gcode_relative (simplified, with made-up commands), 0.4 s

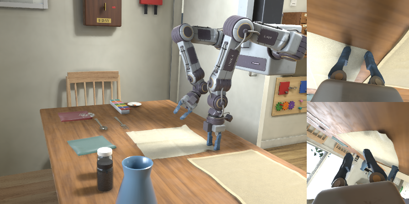R 347 -93 69, 75 26 -61, -65 41 -64, 25. L 330 164 16, 0 0 -100, 0 100 0, 34. Base. Camera 993 1073 463, -39 -89 -25, -92 39 3

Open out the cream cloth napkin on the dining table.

T1 G91 G1 X7.3 Y2.8 Z2.3 A9.1 B11.2 C-3.8 S25.5
T2 G91 G1 X0.0 Y0.0 Z0.0 A0.0 B0.0 C0.0 S33.8
